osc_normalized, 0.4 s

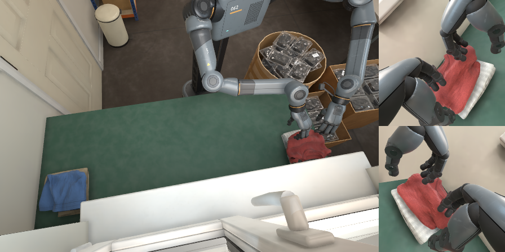R 652 52 107, 7 -3 -100, 98 18 6, 49, tips 17 14 124, 26 79 125, 6 79 125, -16 80 121. L 685 165 110, 8 -2 -100, -77 63 -7, 49, tips 17 -14 123, 27 -79 125, 6 -80 125, -16 -80 121. Base. Camera 743 -566 974, -34 17 -93, 42 91 1

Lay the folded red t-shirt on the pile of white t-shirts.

[0.099, -0.001, -0.050, 0.077, 0.036, 0.007, 0.38, 0.005, 0.047, -0.009, -0.005, -0.029, -0.004, 0.000, -0.028, -0.005, 0.000, 0.000, 0.000, -0.004, -0.015, -0.088, -0.051, 0.064, -0.013, 0.39, 0.003, -0.042, -0.006, -0.005, 0.032, -0.004, 0.000, 0.024, -0.004, 0.000, 0.006, 0.000, 0.000, 0.000, 0.000]
